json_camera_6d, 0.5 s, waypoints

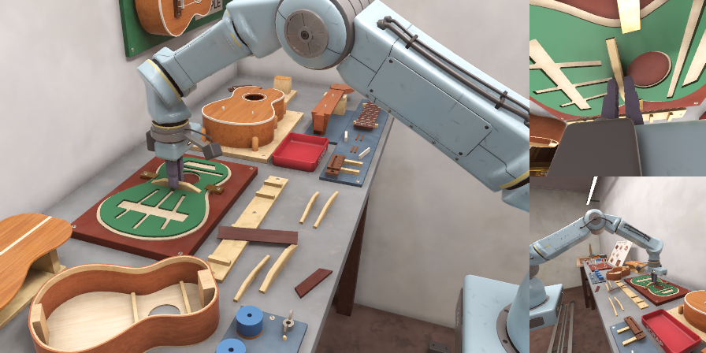R -166 6 903, -2 87 49, 34 -45 82, 8. Base. Camera 488, 2 -87 -49
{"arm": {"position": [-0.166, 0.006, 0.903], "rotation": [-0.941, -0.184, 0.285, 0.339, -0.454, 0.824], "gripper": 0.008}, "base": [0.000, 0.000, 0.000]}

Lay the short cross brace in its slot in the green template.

{"arm": {"position": [-0.166, 0.006, 0.903], "rotation": [-0.941, -0.184, 0.285, 0.339, -0.454, 0.824], "gripper": 0.034}, "base": [0.000, 0.000, 0.000]}
